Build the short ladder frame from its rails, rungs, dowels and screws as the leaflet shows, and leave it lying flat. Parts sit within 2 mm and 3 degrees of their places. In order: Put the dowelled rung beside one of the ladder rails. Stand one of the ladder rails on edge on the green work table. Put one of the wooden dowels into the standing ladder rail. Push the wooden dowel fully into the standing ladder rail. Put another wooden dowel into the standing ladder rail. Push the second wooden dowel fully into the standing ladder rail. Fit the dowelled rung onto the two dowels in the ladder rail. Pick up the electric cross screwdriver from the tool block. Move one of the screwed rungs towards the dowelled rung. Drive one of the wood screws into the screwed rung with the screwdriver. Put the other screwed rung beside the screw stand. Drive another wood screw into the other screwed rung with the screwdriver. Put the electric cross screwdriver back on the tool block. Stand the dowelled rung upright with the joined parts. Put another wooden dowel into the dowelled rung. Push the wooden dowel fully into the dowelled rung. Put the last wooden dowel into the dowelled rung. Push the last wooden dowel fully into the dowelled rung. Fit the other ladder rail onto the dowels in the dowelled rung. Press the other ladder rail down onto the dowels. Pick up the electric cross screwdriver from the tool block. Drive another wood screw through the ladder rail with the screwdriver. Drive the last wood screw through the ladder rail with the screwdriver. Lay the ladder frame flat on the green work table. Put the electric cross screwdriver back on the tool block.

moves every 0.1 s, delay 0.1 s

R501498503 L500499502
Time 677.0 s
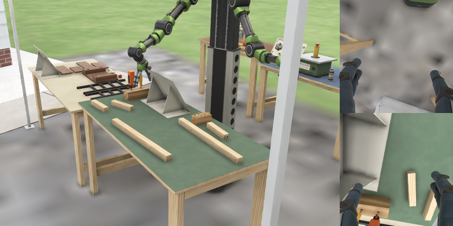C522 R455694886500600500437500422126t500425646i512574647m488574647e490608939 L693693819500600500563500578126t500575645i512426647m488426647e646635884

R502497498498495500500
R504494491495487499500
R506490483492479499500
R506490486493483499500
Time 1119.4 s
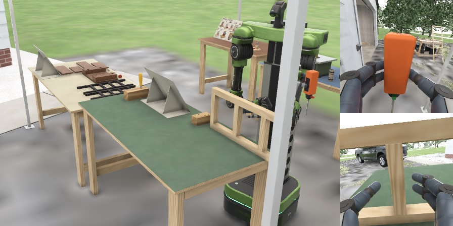C522 R614708770414500448448500586059t500461646i512538647m488538647e621731891 L665627667538512408408500461035t500526644i512474646m488474646e673702750

R473499486
R479499490
R488499495
hold
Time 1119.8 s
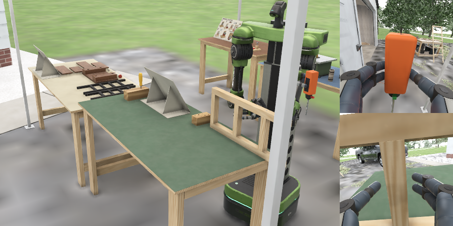C522 R606708766415500448448501585059t500461646i512538647m488538647e622731890 L665627667538512408408500461035t500527645i512475646m488475645e673702750

hold
Rt500504500i500496500m500496500
Rt500505500i500495500m500495500
Rt500505500i500495500m500495500
Rt500505500i500495500m500495500
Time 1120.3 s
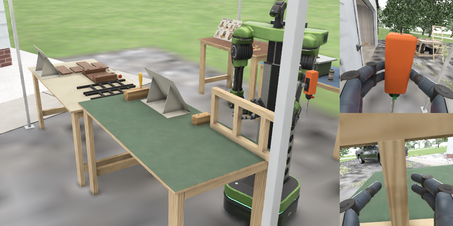C522 R606708765415500447447501585052t500465646i512534647m488534647e622731890 L665627667538512408408500461035t500527645i512475646m488475645e673702750

Rt500505500i500495500m500495500
Rt500505500i500495500m500495500
Rt500506500i500495500m500495500
Rt500506500i500495500m500495500
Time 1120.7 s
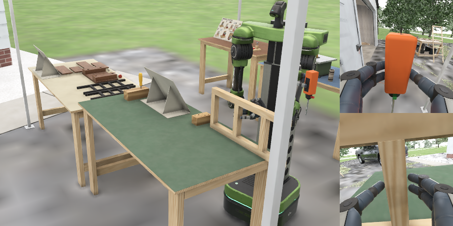C522 R606708765415500447447501585041t500471646i512529647m488529647e622731890 L665627667538512408408500461035t500527645i512475646m488475645e673702750

Rt500506500i500495500m500495500
Rt500506500i500495500m500495500
Rt500502499i500499499m500499499
Rt500515494i500489496m500489496
Rt500528487i500478492m500478492
Rt500536480i500471488m500471488
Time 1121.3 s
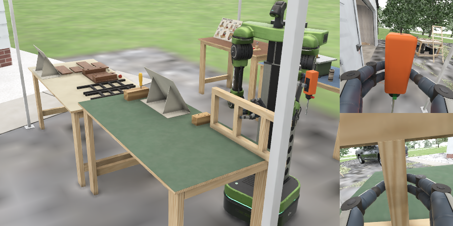C522 R606708765415500447447501585030t500477645i512524646m488524646e622731890 L665627667538512408408500461035t500527645i512475646m488475645e673702750

Rt500535481
hold
Rt500534482
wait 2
R491498497504500494500
R482497492507500488500
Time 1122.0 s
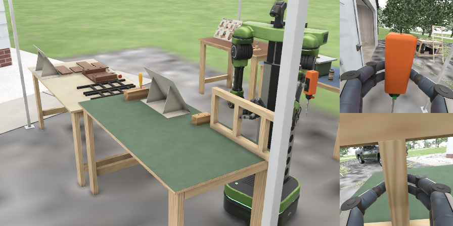C522 R605708765415501448448500585029t500478644i512524646m488524646e623732890 L665627667538512408408500461035t500527645i512475646m488475645e673702749

R472497486511500481500
R466498482513500478500
R463501480515499475500
R463504480515499474500
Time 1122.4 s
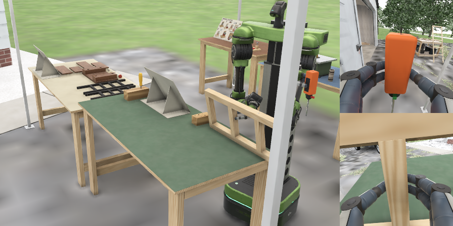C522 R595708759418529451448500586029t500478644i512524646m488524646e625732878 L665627667538512408408500461035t500527645i512475646m488475645e673702750

R464508480515499474500
R464511480515499474500
R465514481515499474500
R465516481515499474500
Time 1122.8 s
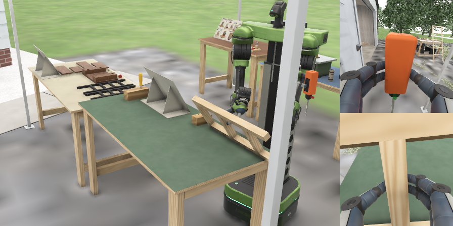C522 R582714751433562459448500585029t500478644i512524646m488524646e621729859 L664627667538512408408500461035t500527645i512475646m488475645e673702749

R466518481514499475500
R467520481514499475500
R469523482514499475500
R470526483514499475500
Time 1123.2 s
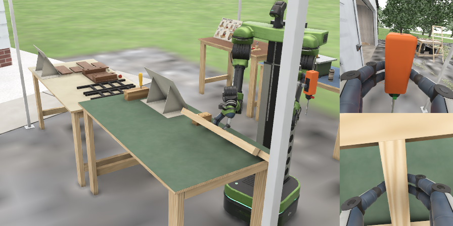C522 R571723744456585473447500585029t500478644i512524646m488524646e611722843 L665627667538512408408500461035t500527645i512475646m488475645e673702749

R472527485514499476500
R475527486513499477500
R480523489511500480500
R485519492509500484500
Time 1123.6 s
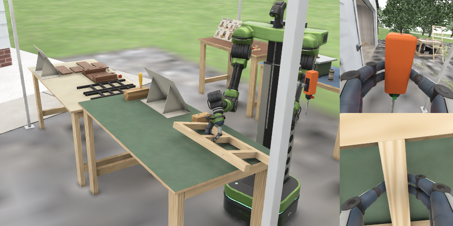C522 R563734738482598489446500584029t500478644i512524646m488524646e599712832 L664627667538512408408500461035t500527645i512475646m488475645e673702749

R489515495507500487500
R490514495506500489500
R489511494505500490500
R484508491503500493500
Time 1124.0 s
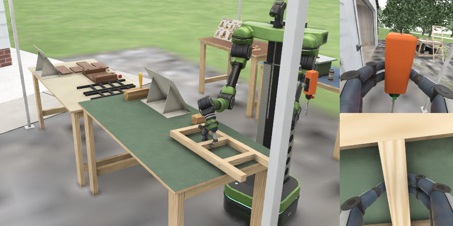C522 R559741736496600498446500584029t500478644i512524646m488524646e593705826 L665627667538512408408500461035t500527645i512475646m488475645e673702749

R477502487501500496500
R471500485
R466500489
R465500498500501500500
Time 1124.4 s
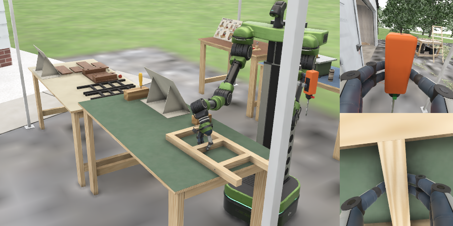C522 R551742731500600500445500584029t500478644i512524646m488524646e586695820 L665627667538512408408500461035t500527645i512475646m488475645e673702750

R468500512
R472499525
R475500535
R477500539
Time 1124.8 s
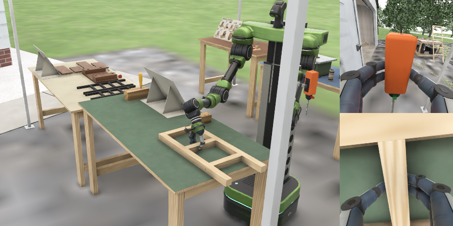C522 R540742736500600500446500584029t500478644i512524646m488524646e581694822 L665628667538512408408500461035t500527645i512475646m488475645e673702749

R478500540
R479500539
R480500537
R482500533
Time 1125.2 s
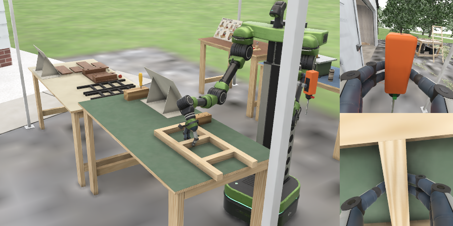C522 R533742748500600499446500584029t500478644i512524646m488524646e579700829 L665627667538512408408500461035t500527645i512475646m488475645e673702749

R488500523
hold
hold
hold
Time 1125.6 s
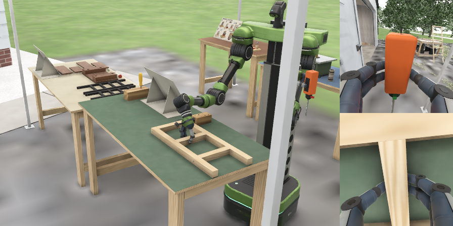C522 R529742753500600500446500584029t500478644i512524646m488524646e577701832 L665627667538512408408500461035t500527645i512475646m488475645e673702749

Rt500526488i500477492m500478492
Rt500509497i500492498m500492498
Rt500499500i500501500m500501500
Rt500498500i500502500m500502500
Rt500498500i500504500m500504500
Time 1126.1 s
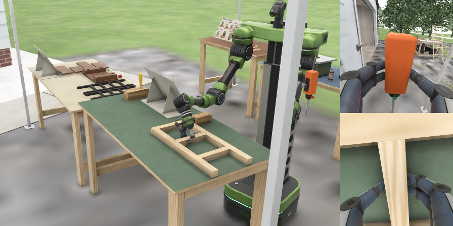C522 R529742753500600500446500584033t500475645i512525646m488525646e577701832 L665627667538512408408500461035t500527645i512475646m488475645e673702750

Rt500497500i500504500m500504500
Rt500487500i500512500m500512500
Rt500487500
Rt500491500
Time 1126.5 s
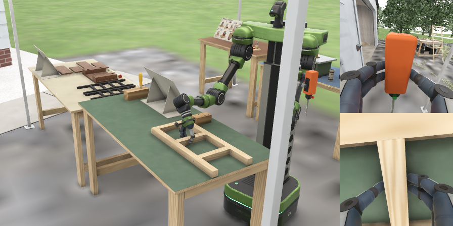C522 R529742754500600500446500584049t500467645i512533646m488533646e577701832 L664627667538512408408500461035t500527645i512475646m488475645e673702749

hold
hold
Rt500500501
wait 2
R500486502
R500472501
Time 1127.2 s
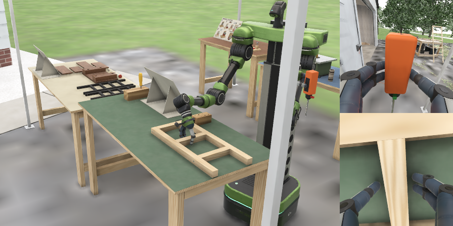C522 R530742753500600500446500584060t500461646i512538646m488538646e577701832 L665627667538512408408500461035t500527645i512475646m488475645e673702749

R499456500
R499449499501499501500
R497442494503498504500
R495437490506497506500
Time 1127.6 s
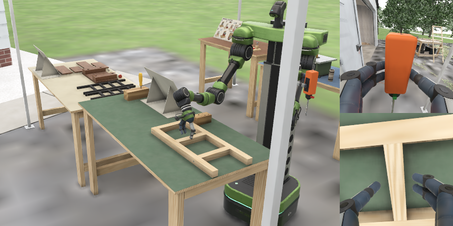C522 R529728753499600500445499584060t500461646i512538646m488538646e575696829 L665627667538512408408500461035t500527645i512475646m488475645e673702749

R493435485507498508500
R491435483507499509500
R491435480506500510500
R490436479505501510500
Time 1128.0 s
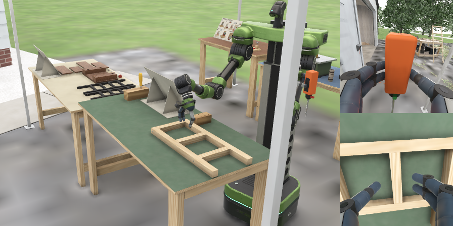C522 R526706748489599508444488582060t500461646i512538646m488538646e572681818 L665627667538512408408500461035t500527645i512475646m488475645e673702749

R490437478505501511500
R490440478504500512500
R492447481503500512500
R494457485502499510500
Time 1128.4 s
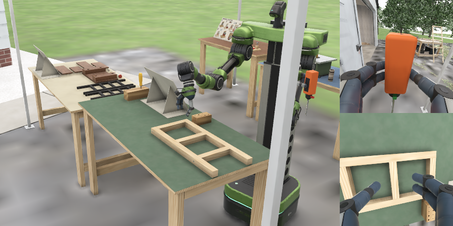C522 R522685739477596513447476581060t500461646i512538646m488538646e572663809 L665627667538512408408500461035t500527645i512475646m488475645e673702749

R496473492
R498487497501499503500
hold
hold
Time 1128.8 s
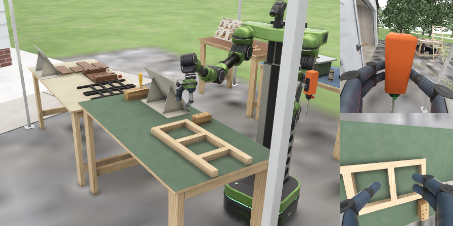C522 R521676736470594515448471580060t500461646i512538646m488538646e572656807 L665627667538512408408500461035t500527645i512475646m488475645e673702749

hold
hold
B499497500
B498491499
B496484498
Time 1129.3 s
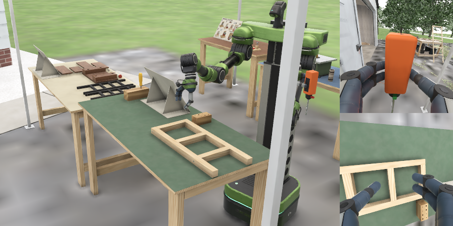C522 R521676736469594515448470580060t500461646i512538646m488538646e572656808 L665628667538512408408500461035t500527645i512475646m488475645e672702751

B493478498
B491472497
B490465496
B489460496
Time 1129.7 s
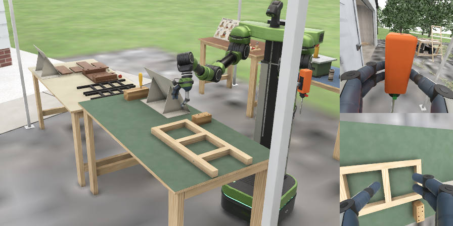C522 R514676747470594515449470581060t500461646i512538646m488538646e565656819 L657627677538512408407500462035t500527645i512475646m488475645e665702761

B487454496
B485450495
B483445494
B482441493
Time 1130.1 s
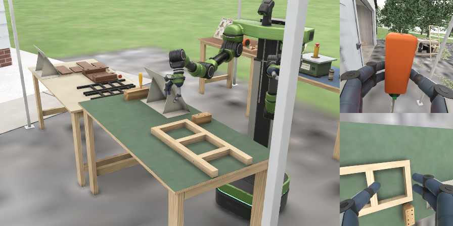C522 R502676766470594516450470581060t500461646i512538646m488538646e553656839 L644628694536512408407500463035t500527645i512475646m488475645e652702779

B481437493
B481434493
B480431493
B479429493
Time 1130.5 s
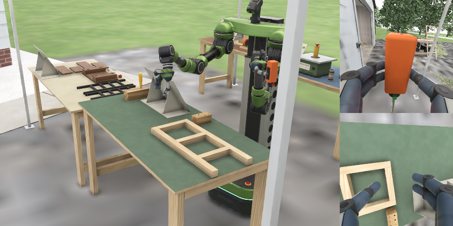C522 R485676793470594516452470582060t500461646i512538646m488538646e538656866 L626627719534512407406500465035t500527645i512475646m488475645e636702804

B478428493
B478427492
B479427492
B479427492
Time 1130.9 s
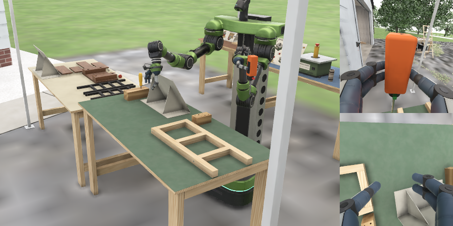C522 R468676825470594517453470583060t500461646i512538646m488538646e522656896 L607627747532512406405500467035t500527645i512475646m488475645e618702832

B479428493
B479430493
B480432493
B480435493
